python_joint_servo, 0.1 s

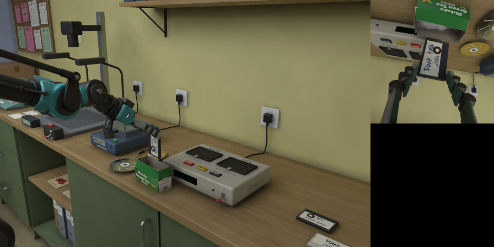R joints -52 -15 113 -15 40 19, 581 360 197, 61 50 -62, -63 77 0, 63. Camera 675 -673 555, 2 95 -30, 100 -2 0
arm.servo_j([-0.903, -0.262, 1.969, -0.264, 0.700, 0.340])
arm.gripper.move(0.063)

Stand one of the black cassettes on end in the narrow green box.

arm.servo_j([-0.895, -0.243, 2.016, -0.244, 0.696, 0.314])
arm.gripper.move(0.058)
